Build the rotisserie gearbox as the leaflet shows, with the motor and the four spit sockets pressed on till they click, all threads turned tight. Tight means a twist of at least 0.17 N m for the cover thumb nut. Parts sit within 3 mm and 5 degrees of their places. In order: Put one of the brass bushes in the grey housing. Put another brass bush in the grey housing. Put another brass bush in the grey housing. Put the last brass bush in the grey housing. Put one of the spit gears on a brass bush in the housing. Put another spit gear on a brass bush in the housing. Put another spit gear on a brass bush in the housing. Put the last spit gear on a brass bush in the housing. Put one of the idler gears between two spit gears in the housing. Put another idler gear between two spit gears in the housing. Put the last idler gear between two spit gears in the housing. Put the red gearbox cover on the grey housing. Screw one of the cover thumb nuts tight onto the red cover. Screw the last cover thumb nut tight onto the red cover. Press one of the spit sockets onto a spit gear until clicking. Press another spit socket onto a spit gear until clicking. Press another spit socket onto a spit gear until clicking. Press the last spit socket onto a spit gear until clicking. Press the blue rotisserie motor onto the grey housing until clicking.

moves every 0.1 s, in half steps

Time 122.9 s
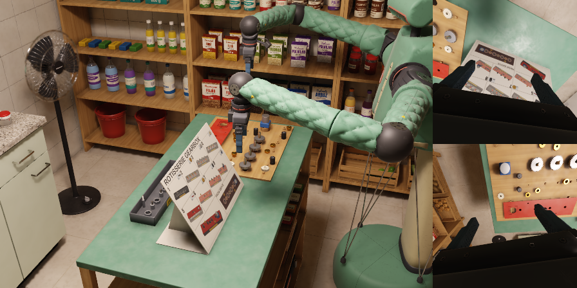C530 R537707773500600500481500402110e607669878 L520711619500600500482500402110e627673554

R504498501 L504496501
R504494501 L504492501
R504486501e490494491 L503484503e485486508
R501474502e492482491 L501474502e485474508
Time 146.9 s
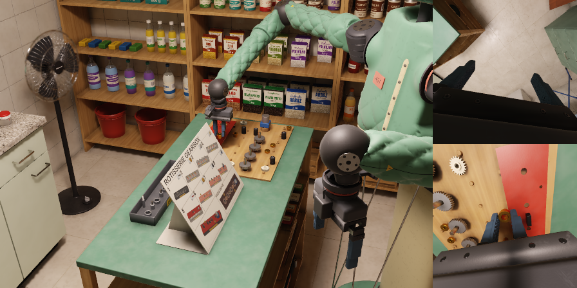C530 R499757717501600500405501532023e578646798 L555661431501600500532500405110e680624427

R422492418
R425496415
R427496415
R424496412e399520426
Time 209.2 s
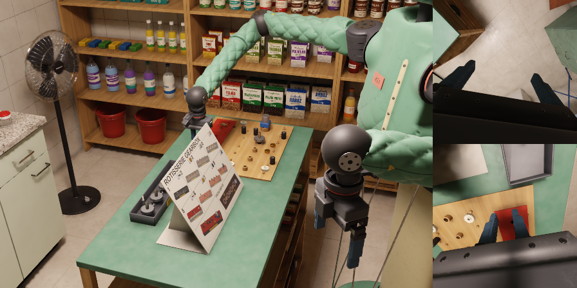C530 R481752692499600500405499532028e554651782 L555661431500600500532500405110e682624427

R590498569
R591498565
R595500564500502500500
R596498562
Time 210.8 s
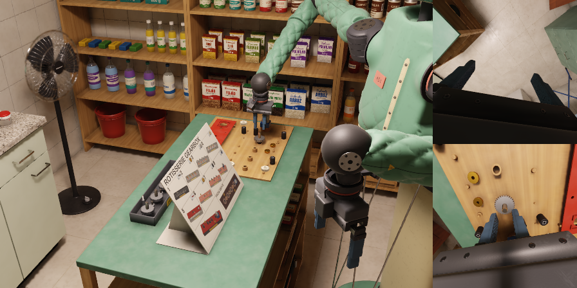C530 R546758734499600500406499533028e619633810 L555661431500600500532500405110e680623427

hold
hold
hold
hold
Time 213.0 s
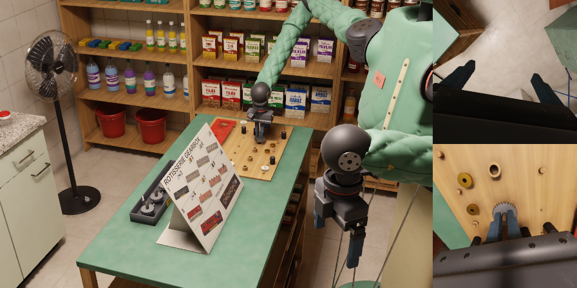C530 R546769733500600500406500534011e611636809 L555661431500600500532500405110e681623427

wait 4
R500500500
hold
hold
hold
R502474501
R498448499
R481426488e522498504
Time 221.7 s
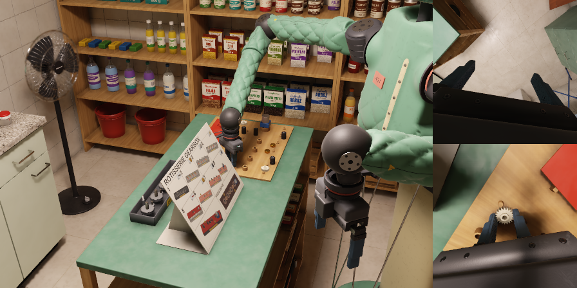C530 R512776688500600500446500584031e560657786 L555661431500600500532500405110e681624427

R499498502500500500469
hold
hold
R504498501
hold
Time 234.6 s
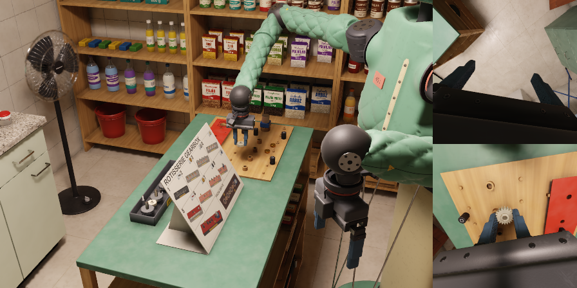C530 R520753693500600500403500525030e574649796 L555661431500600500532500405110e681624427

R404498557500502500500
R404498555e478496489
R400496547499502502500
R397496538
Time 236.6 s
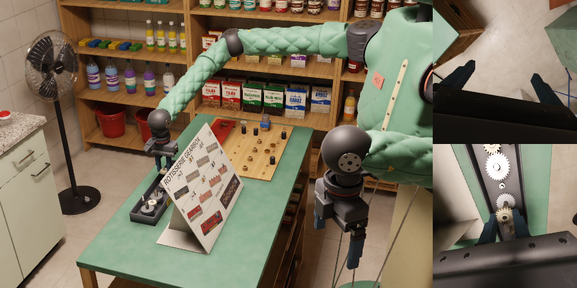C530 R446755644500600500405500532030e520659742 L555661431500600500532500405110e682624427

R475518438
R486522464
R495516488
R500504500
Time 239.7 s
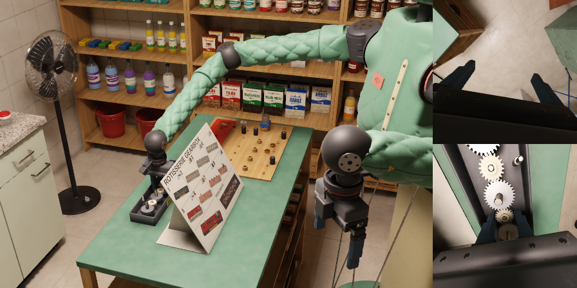C530 R442771636500600500405500532036e516668730 L555661431500600500532500405110e682624427

R501474502e490488484
R504454507500502500509e492480493
R518440530
R536442559500504500500
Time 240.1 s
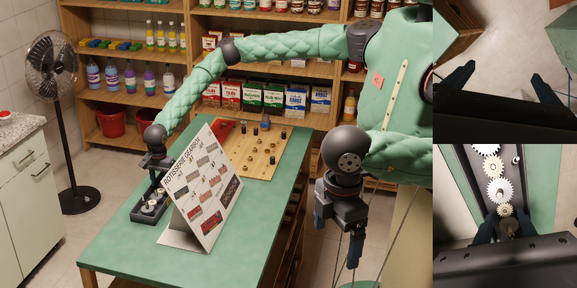C530 R444764638500600500405500532045e517664734 L555661431500600500532500405110e682624427

R549456582500506500500
R556476592500508500500
R560492598501508498500
R558496597501508498500
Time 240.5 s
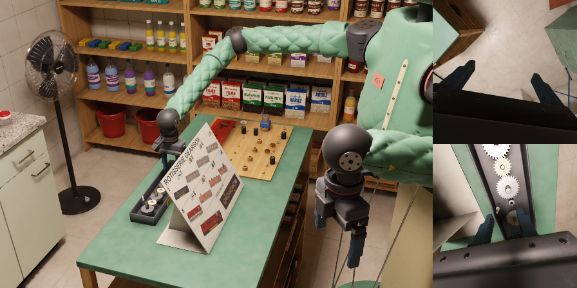C530 R455758656499600500407499537045e527659752 L556660431500600500532500405110e682624427

R557498595500508500500
R558498597500508500500e553484568
R560498598499506498500
R560498598499506498500
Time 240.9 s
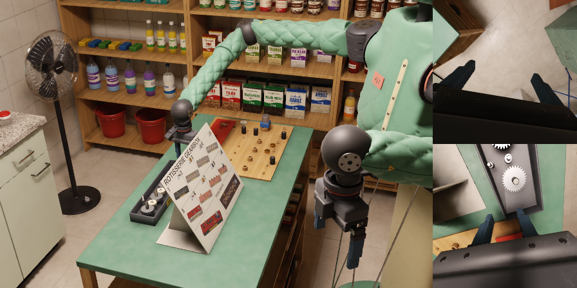C530 R465758673499600500409499542045e540656769 L555661431500600500532500405110e682624427

R560498598500508500500
R559498601500508500500
R558498597500508500500
R559500595501508498500
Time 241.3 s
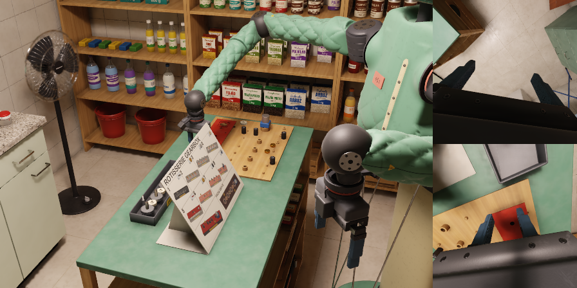C530 R477758693500600500411500546045e556652784 L555660431500600500532500405110e682624427

R560498593500508500500
R559498595500506500500
R560498598500506500500
R557498595500508500500
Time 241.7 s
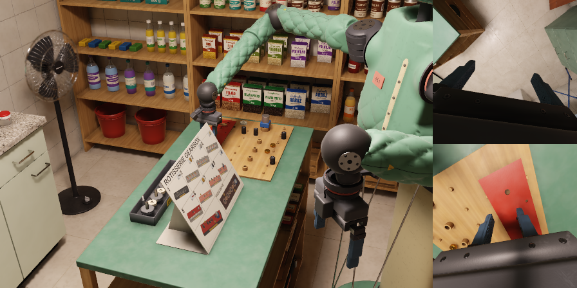C530 R491758715499600500414500551045e573648795 L555661431500600500532500405110e681624427

R558498597501508498500
R561498596501508498500
R560498598500508500500
R560498598500508500500
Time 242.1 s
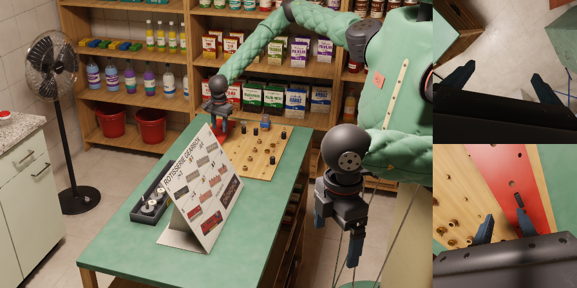C530 R501758733500600500417500556045e591642803 L555660431500600500532500405110e681624427

R559498595500506500500e576480525 Le485496500
R560496593500506500500
R560496593500508500500
R563500596500508500500
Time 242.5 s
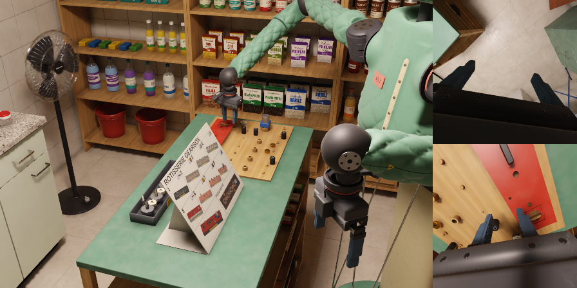C530 R514758755500600500420500560045e609637809 L555660431500600500532500405110e681623427

R559504595500508500500
R558508593500508500500e560482508
R553520587500506500500e544488505
R548532577501506498500e530496503
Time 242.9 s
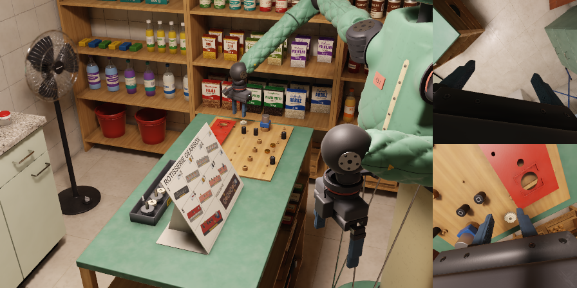C530 R526761774500600500423500564045e623632810 L555661431500600500532500405110e681624427

R532536552e502498501 Le492494500
R519538527
R504518507
R506510502
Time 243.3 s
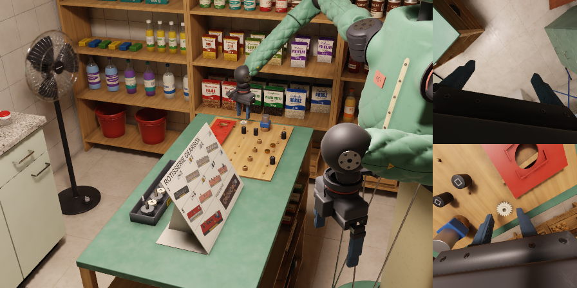C530 R530768782501600500425501566045e623632811 L555660431500600500532500405110e680623427

R502496499
hold
hold
hold
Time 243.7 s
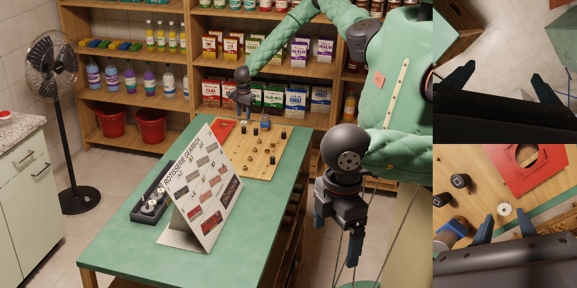C530 R531768782500600500425500566045e623632811 L555660431500600500532500405110e681624427

R501496498
hold
hold
R502496499
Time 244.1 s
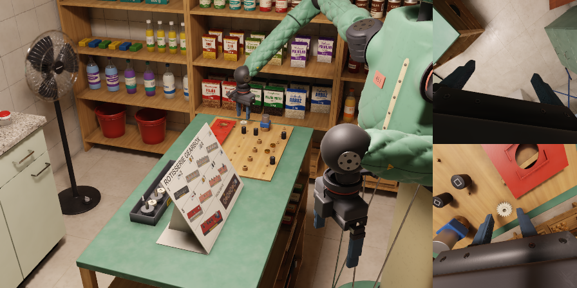C530 R530768782501600500425500566045e623632811 L555660431500600500532500405110e680623427

hold
hold
R504516499
R504536499
R504540499
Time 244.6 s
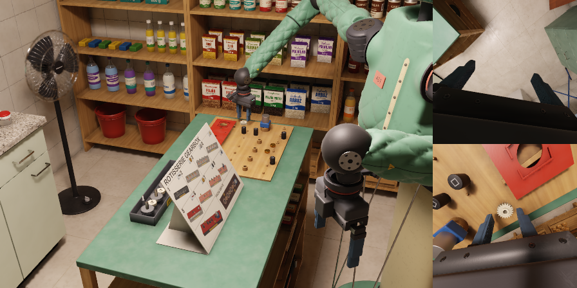C530 R531771781501600500425500566045e620632810 L555660431500600500532500405110e681623427

R502528499
R504514499
R502504499
hold
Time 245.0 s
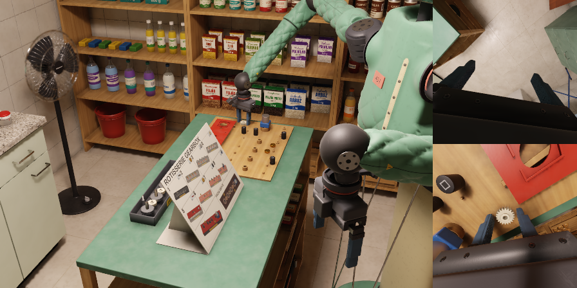C530 R531776781501600500425501566045e618633810 L555661431501600500532500405110e681623427

R502496499499500502460
R502496499499500502460
R502496499500500500460
R500496500500500500463
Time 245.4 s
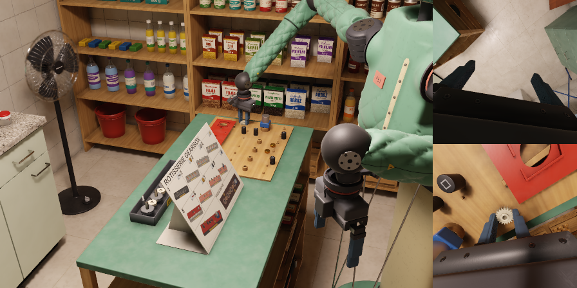C530 R531776781500600500425500566030e618633810 L555660431500600500532500405110e681623427

hold
hold
hold
hold
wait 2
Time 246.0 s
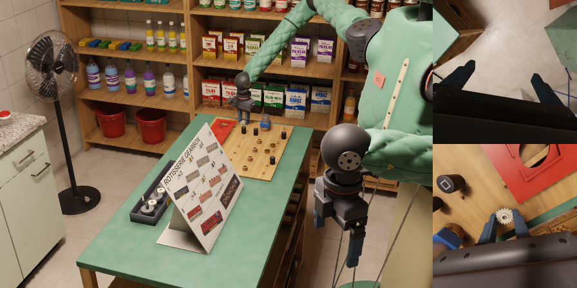C530 R531776781500600500425500566030e618633810 L555660431500600500532500405110e681623427

R502498499
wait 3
R502472499
R499446496e526492504
R491420483e532494504
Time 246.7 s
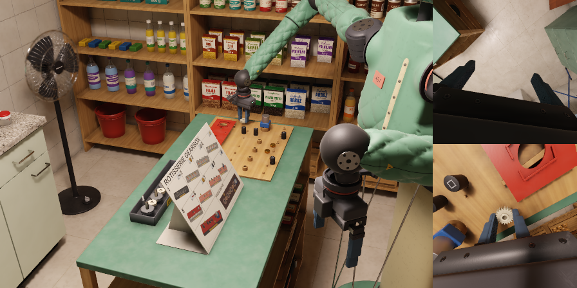C530 R530771781500600500425500566030e621632810 L555660431500600500532500405110e681623427

R480410463500498500500e518494501
R466420440502494499500e490504499
R451438420500492500500e463514497
R438464406500492500500e433524492
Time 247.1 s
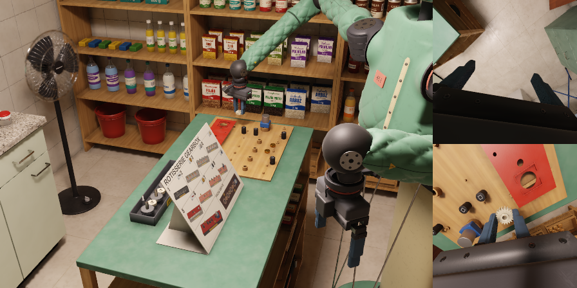C530 R524755770500600500422500563030e622632810 L556660431500600500532500405110e681623427

R438482406500492500500e416530487
R442494403500490500500
R438490402499490502500
R442496403500490500500
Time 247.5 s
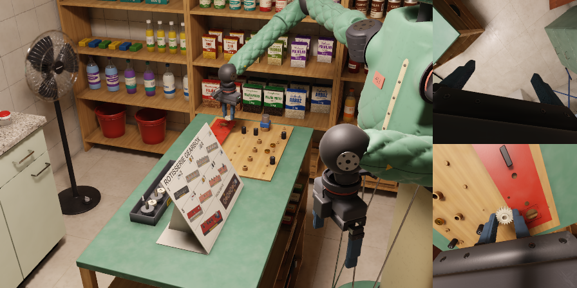C530 R510753750500600500418500558030e606638808 L555661431501600500532500405110e680624427

R442496403500492500500
R440498402500492500500
R439498404499490502500
R438496402499490502500
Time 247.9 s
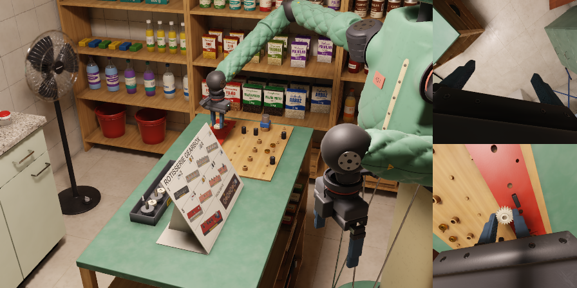C530 R497753730500600500415500552030e586644802 L555660431500600500532500405110e681624427

R439496404500492500500
R438496402500492500500e393524445
R440498402500490500500e395522439
R439494404499490502500
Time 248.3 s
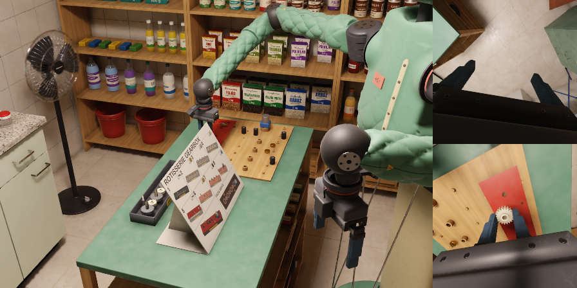C530 R484753710500600500412500547030e567648792 L555661431500600500532500405110e681624427

R442498401499490502500
R440496402499492502500
R439496404500492500500
R440496402500490500500
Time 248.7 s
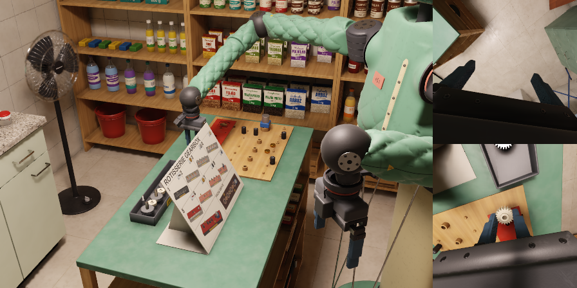C530 R471753689500600500409500541030e550653779 L555661431500600500532500405110e681624427

R441498405499490502500e411518413
R440500407499492502500
R438500406499492502500
R442506407500490500500
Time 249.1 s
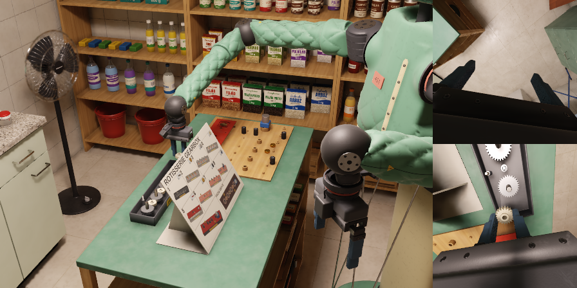C530 R458754669500600500406500535030e534656763 L555661431500600500532500405110e681624427

R448512417499492502500
R462520438499494502500
R476524463
R489514486
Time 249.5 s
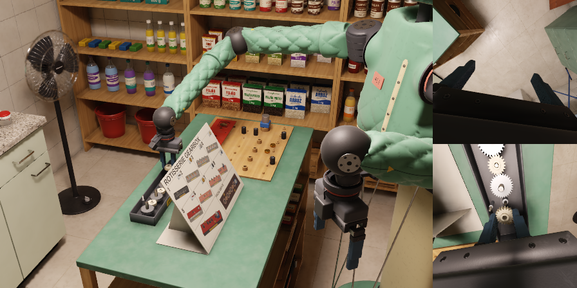C530 R450757656500600500405500531030e525660750 L555661431500600500532500405110e682624427

R498504499
hold
hold
hold
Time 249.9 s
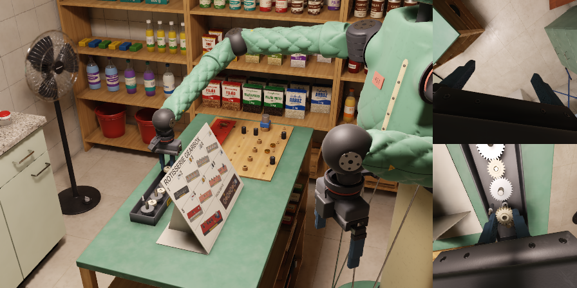C530 R449759655499600500405500531030e525661749 L556660431500600500532500405110e682624427

hold
R501500502
R501500504
hold
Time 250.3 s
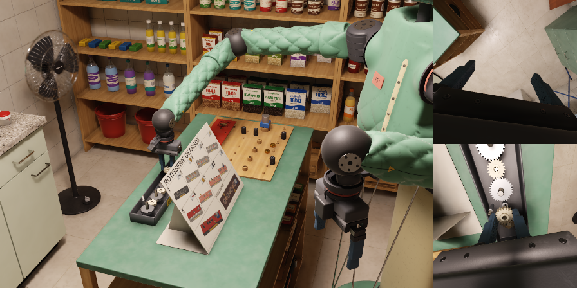C530 R449759655500600500405500531030e525661749 L555661431500600500532500405110e682624427

hold
hold
hold
R501520502
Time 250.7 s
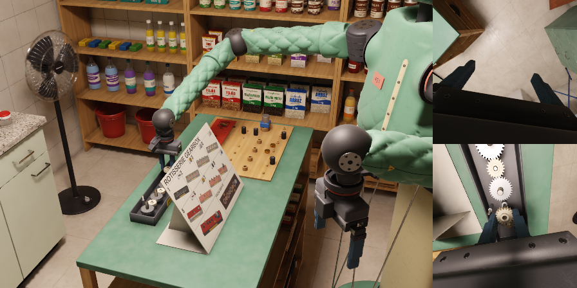C530 R449759655500600500405500531030e525661749 L555661431500600500532500405110e682624427

R501540504
R503546505
R501534502e489516476
R502524501
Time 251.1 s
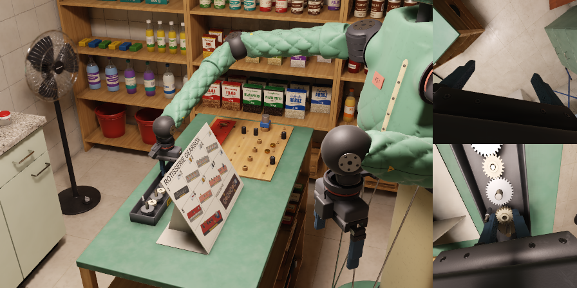C530 R449767656500600500405500531030e524664747 L555661431500600500532500405110e682624427

R501516502
R503510503
R501504502
hold
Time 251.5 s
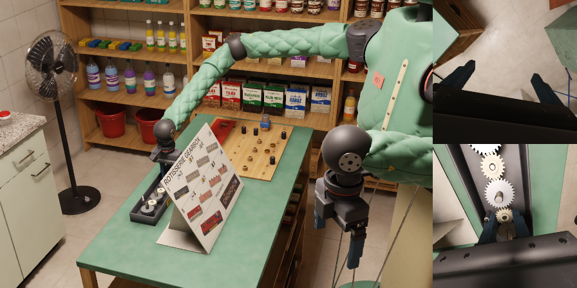C530 R449770655500600500405500531030e524665746 L555661431500600500532500405110e682624427

hold
R501504502
R501510502500500500510
R501508502500500500506
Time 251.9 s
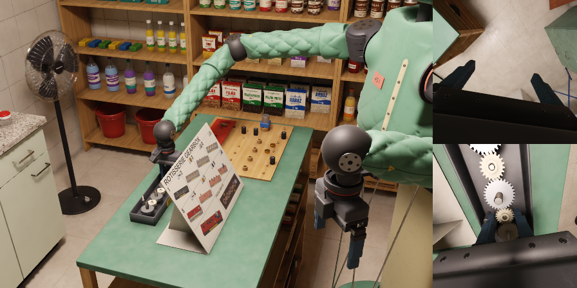C530 R449771655500600500405500531039e524666746 L555661431500600500532500405110e682624427

hold
hold
R501496502
R501472502
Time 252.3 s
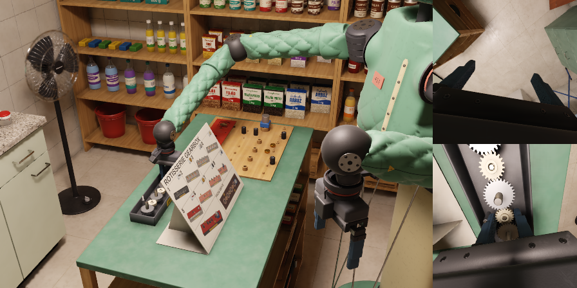C530 R449772655500600500405500531036e524666746 L555661431500600500532500405110e682624427

R504450507500500500494
R517436532
R533436558
R544452584
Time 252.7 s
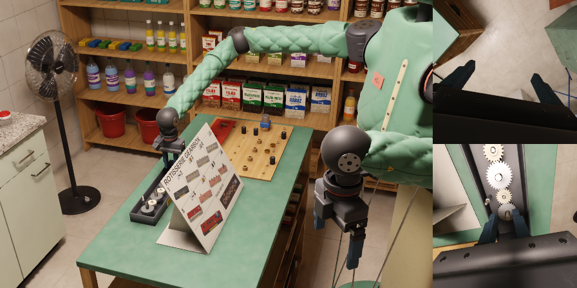C530 R453759663499600500405499531030e528661754 L555661431500600500532500405110e682624427

R553472600
R558490605
R555496602e554484562
R555498602501502498500e557480561
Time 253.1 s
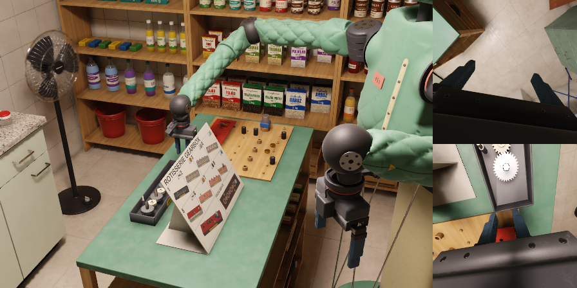C530 R464757684499600500405499531030e541656771 L556660431500600500532500405110e682624427

R553498600
R555498600
R555498602
R559498603500502500500
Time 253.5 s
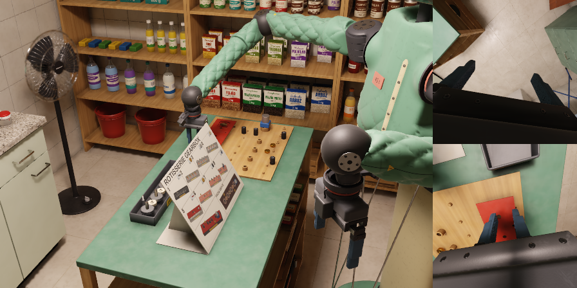C530 R475757705500600501405500532030e557652785 L555661431500600500532500405110e681624427

R559498603
R557498603
R553502600
R552510597
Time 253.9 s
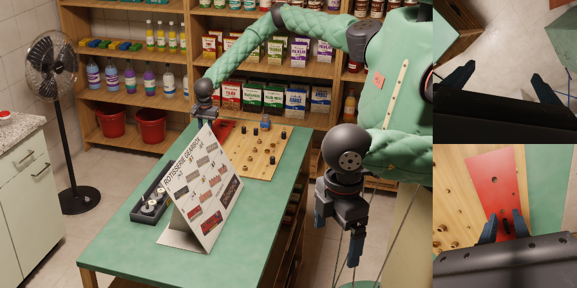C530 R487758726499600500405499533030e574648796 L555660431500600500532500405110e681624427

R549514588500502500500
R537520565
R522522538
R511516518
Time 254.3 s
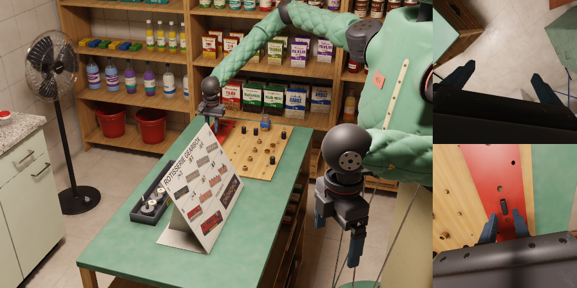C530 R493762737500600500406499533030e584645801 L556660431500600500532500405110e681624427

hold
hold
hold
hold
hold
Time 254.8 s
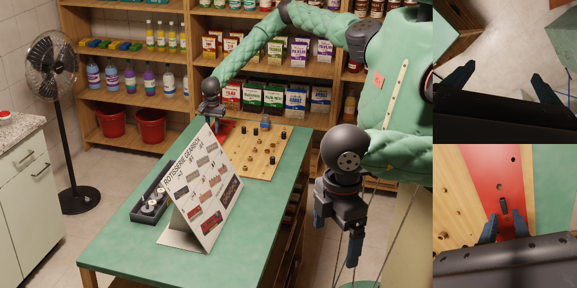C530 R493763738500600500406500533030e584645801 L555661431500600500532500405110e681624427

R502496499
R503496497
hold
hold
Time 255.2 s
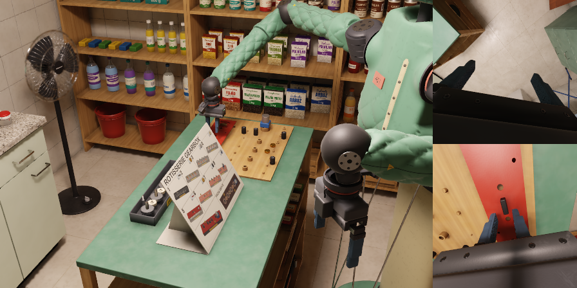C530 R493762738500600500406500533030e584645801 L555660431500600500532500405110e681624427

R502496501
hold
R502504501
R502518501
R501530502
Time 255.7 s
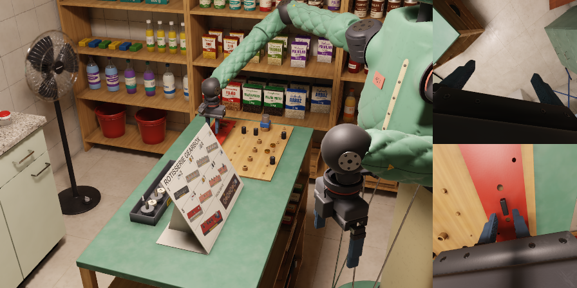C530 R493763738500600500406500533030e584645800 L555660431500600500532500405110e681624427

R501536502
R502536501
R504526499
R502514499
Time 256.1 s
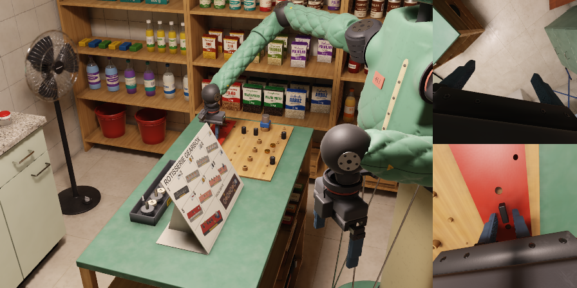C530 R493771738500600500406500533030e581647799 L555661431500600500532500405110e681624427

hold
hold
R504496501500500500470
hold
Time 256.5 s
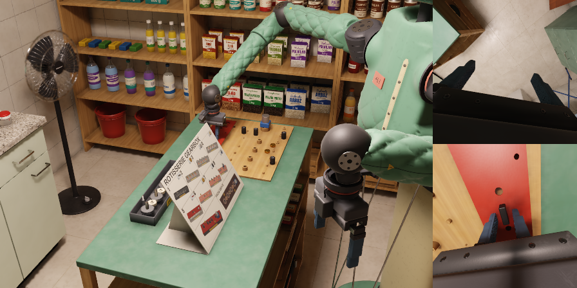C530 R493772738500600500406500533030e580648799 L555660431500600500532500405110e681624427

hold
hold
hold
hold
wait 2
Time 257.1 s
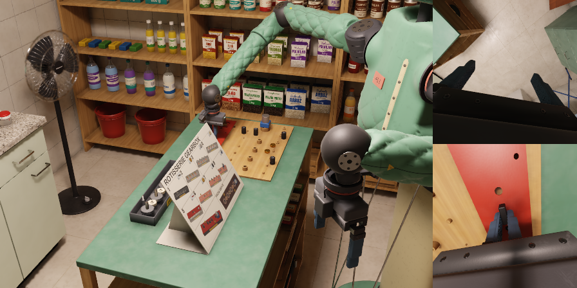C530 R493772738500600500406500533012e580648799 L555660431500600500532500405110e681624427

R500474500
R499448496
R491422481
R483408459
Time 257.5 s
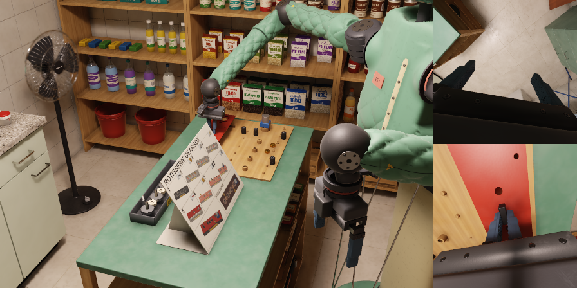C530 R492762736500600500406500533012e583646800 L555660431500600500532500405110e681624427

R470418433
R460438413e436510470
R453464400e413516455
R447476398
